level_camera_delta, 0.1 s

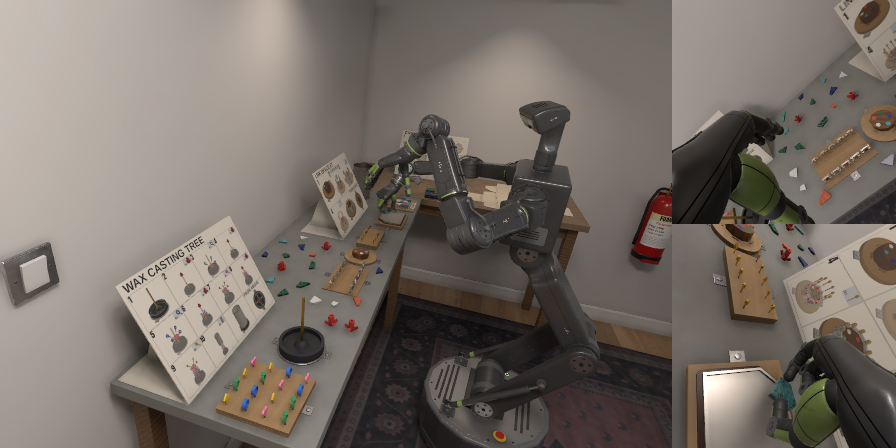R 275 685 1736, -1 100 0, -83 -1 -55, 12, tips 18 28 107, 17 65 109, 6 45 64, -10 43 56, -22 42 51. L 184 376 1149, -1 100 0, 90 1 -43, 96, tips 15 12 123, 21 -106 124, 4 -106 125, -13 -107 122, -28 -104 102. Base. Camera 736, 3 40 92, 100 -7 0

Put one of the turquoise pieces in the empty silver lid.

R500510505500501500488t500505497i501494498m500499500r500500501l500500501 L500500500
